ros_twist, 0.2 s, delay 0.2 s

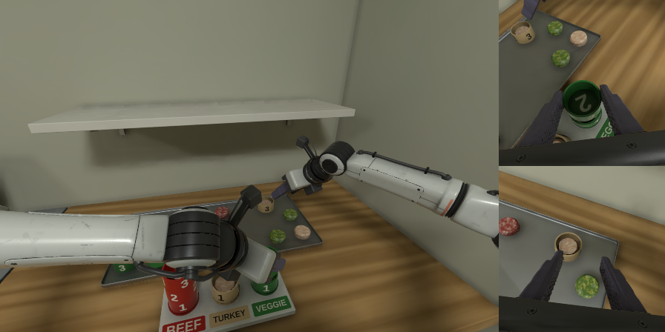R 712 -280 102, 68 15 -72, 22 -98 0, 60. L 482 -142 95, 45 -53 -72, -76 -65 0, 59. Base. Camera 159 -22 466, 88 -22 -41, -24 -97 0

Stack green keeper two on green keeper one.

right_twist: {linear: {x: 0.000, y: 0.000, z: 0.000}, angular: {x: 0.00, y: 0.00, z: 0.00}}
right_gripper: {position: 0.060}
left_twist: {linear: {x: 0.001, y: 0.000, z: -0.028}, angular: {x: 0.00, y: 0.00, z: 0.00}}
left_gripper: {position: 0.057}
cmd_vel: {linear: {x: 0.000, y: 0.000}, angular: {z: 0.00}}
